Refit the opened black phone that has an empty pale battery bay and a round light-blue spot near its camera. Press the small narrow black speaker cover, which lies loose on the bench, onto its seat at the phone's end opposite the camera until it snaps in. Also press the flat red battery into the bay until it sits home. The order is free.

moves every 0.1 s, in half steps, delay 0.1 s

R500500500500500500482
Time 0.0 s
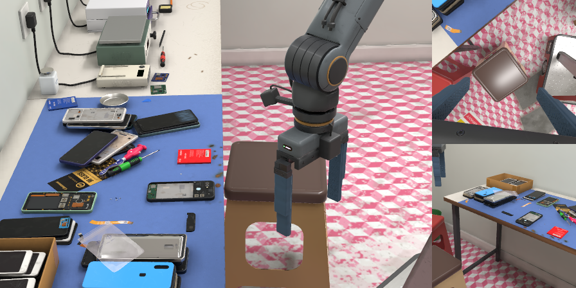C529 R541682508500600500570500571128e601544564

R491502513504504500500
R476508535511510499465
R457514555519518498500
R444518565523522498461
R432524573528526503500
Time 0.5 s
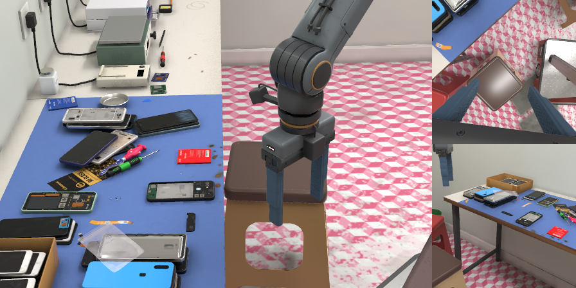C529 R533684518502599512578491562074e595549564

R420528580529528506483
R408534582530530508500
R400540585532532512482
R397548587533534515500
R399552586532534518494
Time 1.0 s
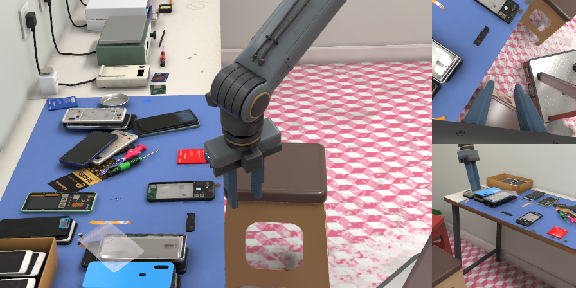C529 R511693538502593536592484537039e583566564

R405556585531534521500
R416558585530532522500
R430554578525528521500
R446550569523522520500
R468534545516514515500
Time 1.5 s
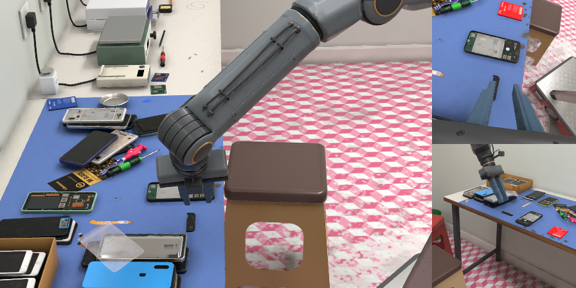C529 R489707560501582557600495505033e570600566

R488518521508506507500
R497500503
R499500498
hold
R500500500500500500497
R499514498
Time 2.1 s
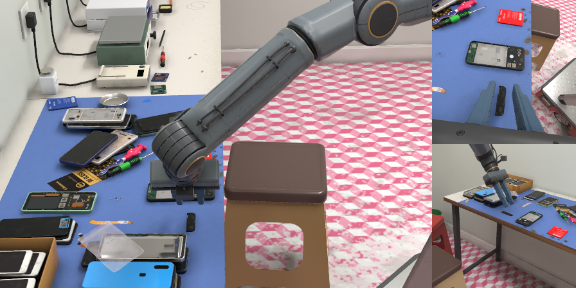C529 R486710564500579562600500500033e569610568

R499534494498498501500
R498542492
R500536496
R499528498
R499520498
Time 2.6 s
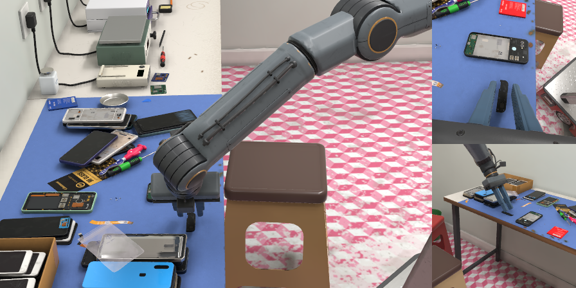C529 R486719563500579561600500501030e570620567

R500514500
R500506500
hold
R500502500500498500484
hold
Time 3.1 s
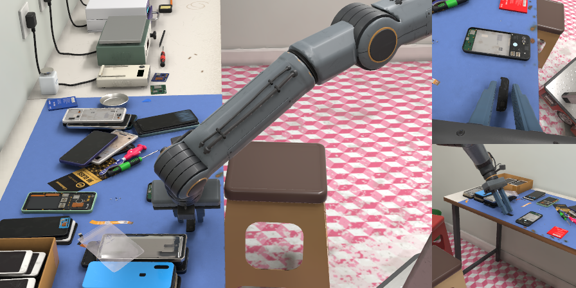C529 R486721563499579561600500501029e570622567

R500502500500500500500
hold
hold
hold
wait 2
R499490503498496501500
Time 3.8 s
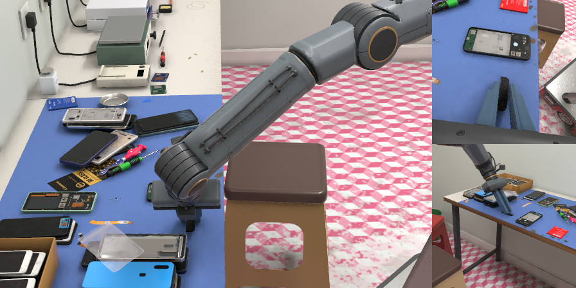C529 R486721562499579561600500502018e570622567

R497478503496492500500
R491464509488480499500
R488464512483466497500
R485468516479456497500
R483484516478450495500
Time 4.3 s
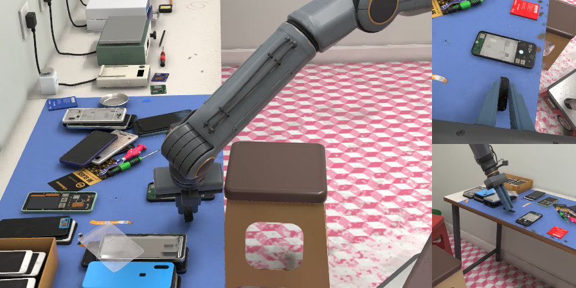C529 R483714564489584553598500521018e569593570

R482492519478444490500
R480494518479438488500
R478494519481434487500
R477494517485432487500
R477494517488430488500
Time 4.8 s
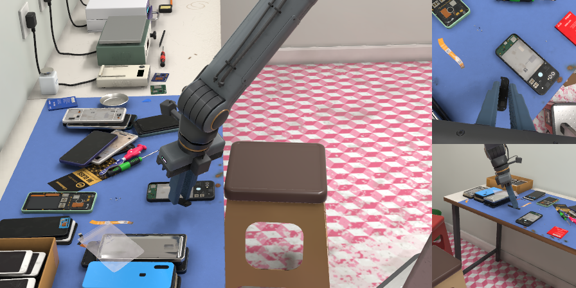C529 R479712569476593528576500565018e569577580

R477496517490428487500
R478498519495426489500
R479498516498424492500
R481498515499422494500
R481500515499422498500
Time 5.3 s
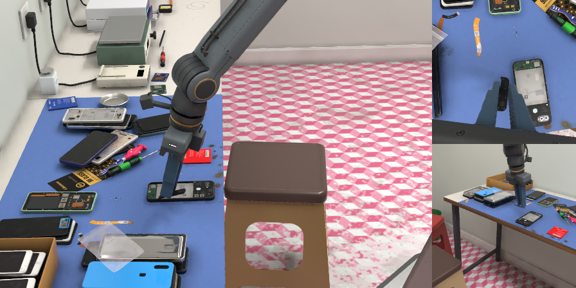C529 R472711574475597503512500599018e566573594

R482502517499422503500
R483500516498426505500
R485500516495430509500
R490502516493432510500
R490504516492434510500
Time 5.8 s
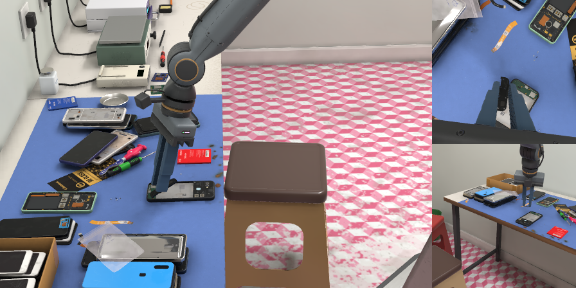C529 R467711578475596484446500584018e564574604

R489504514488436512500
R490504516483436512500
R490504518481436511500
R491508519481438511500
R493510519478442510500
